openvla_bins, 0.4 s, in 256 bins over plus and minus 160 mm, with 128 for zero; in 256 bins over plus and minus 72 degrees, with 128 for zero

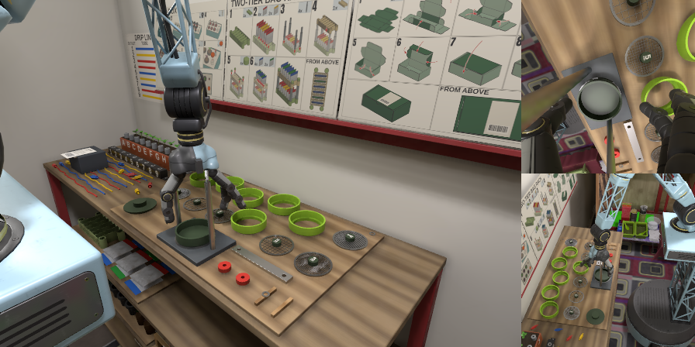R -159 89 846, 3 92 38, 91 -18 37, 118, tips 0 -75 177, 30 108 170, 0 67 178, -30 107 170. Base. Camera 1275, -2 -93 -38

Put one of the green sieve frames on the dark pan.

153 107 167 129 114 120 219 128 129 128 128 136 122 128 128 128 128 135 123 128 128 128
